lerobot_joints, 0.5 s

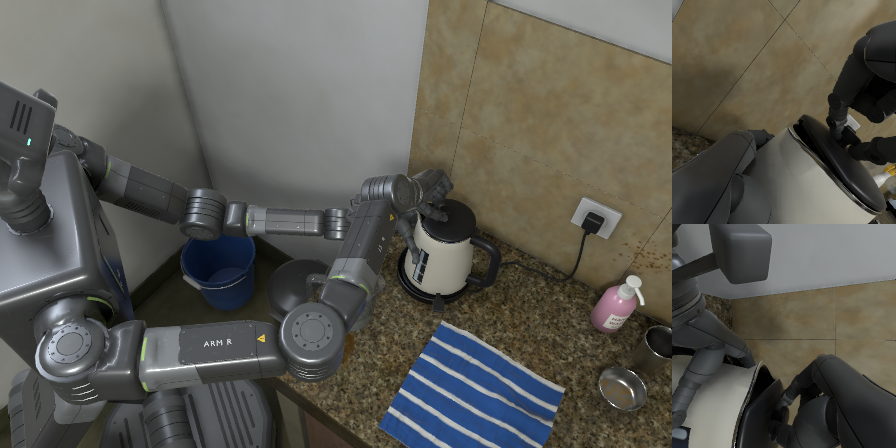R joints 87 20 -84 67 55 -47 -17, 707 -81 228, 58 -33 -75, 49 87 0, 4, tips 15 31 124, 17 55 125, 6 44 65, -10 41 58, -21 40 52. L joints 44 -9 -29 49 -23 -12 121, 711 -86 133, 52 -84 -17, -85 -53 0, 96, tips 15 36 107, 21 -114 119, 4 -116 120, -13 -117 115, -28 -109 99. Torso joints 334. Camera 227 -681 1139, 23 57 -79, 92 -39 -1
{"right_j1.pos": 87.4, "right_j2.pos": 20.4, "right_j3.pos": -84.4, "right_j4.pos": 67.3, "right_j5.pos": 54.7, "right_j6.pos": -47.0, "right_j7.pos": -16.9, "right_grip.pos": 4, "right_thumb_x.pos": 14.8, "right_thumb_y.pos": 30.7, "right_thumb_z.pos": 124.1, "right_index_x.pos": 16.7, "right_index_y.pos": 54.8, "right_index_z.pos": 124.6, "right_middle_x.pos": 6.4, "right_middle_y.pos": 44.1, "right_middle_z.pos": 64.9, "right_ring_x.pos": -9.5, "right_ring_y.pos": 40.9, "right_ring_z.pos": 57.5, "right_little_x.pos": -21.3, "right_little_y.pos": 40.2, "right_little_z.pos": 52.3, "left_j1.pos": 44.1, "left_j2.pos": -9.2, "left_j3.pos": -28.9, "left_j4.pos": 49.1, "left_j5.pos": -23.5, "left_j6.pos": -11.7, "left_j7.pos": 121.2, "left_grip.pos": 100, "left_thumb_x.pos": 15.5, "left_thumb_y.pos": 35.6, "left_thumb_z.pos": 107.0, "left_index_x.pos": 21.1, "left_index_y.pos": -114.4, "left_index_z.pos": 118.8, "left_middle_x.pos": 4.0, "left_middle_y.pos": -115.6, "left_middle_z.pos": 120.0, "left_ring_x.pos": -12.9, "left_ring_y.pos": -117.5, "left_ring_z.pos": 115.0, "left_little_x.pos": -28.2, "left_little_y.pos": -108.6, "left_little_z.pos": 99.0, "t1.pos": 334.2}

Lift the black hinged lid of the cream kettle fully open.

{"right_j1.pos": 87.1, "right_j2.pos": 21.6, "right_j3.pos": -81.4, "right_j4.pos": 65.5, "right_j5.pos": 62.9, "right_j6.pos": -44.8, "right_j7.pos": -22.8, "right_grip.pos": 0, "right_thumb_x.pos": 19.1, "right_thumb_y.pos": 61.5, "right_thumb_z.pos": 111.2, "right_index_x.pos": 22.1, "right_index_y.pos": 28.1, "right_index_z.pos": 110.9, "right_middle_x.pos": 6.5, "right_middle_y.pos": 45.2, "right_middle_z.pos": 61.9, "right_ring_x.pos": -10.2, "right_ring_y.pos": 43.6, "right_ring_z.pos": 55.1, "right_little_x.pos": -21.3, "right_little_y.pos": 41.2, "right_little_z.pos": 51.3, "left_j1.pos": 44.6, "left_j2.pos": -9.3, "left_j3.pos": -29.6, "left_j4.pos": 46.9, "left_j5.pos": -29.5, "left_j6.pos": -10.3, "left_j7.pos": 127.9, "left_grip.pos": 100, "left_thumb_x.pos": 14.7, "left_thumb_y.pos": 33.1, "left_thumb_z.pos": 108.7, "left_index_x.pos": 21.0, "left_index_y.pos": -112.5, "left_index_z.pos": 119.9, "left_middle_x.pos": 3.9, "left_middle_y.pos": -113.6, "left_middle_z.pos": 120.5, "left_ring_x.pos": -12.1, "left_ring_y.pos": -116.7, "left_ring_z.pos": 115.2, "left_little_x.pos": -28.3, "left_little_y.pos": -107.6, "left_little_z.pos": 99.7, "t1.pos": 334.9}
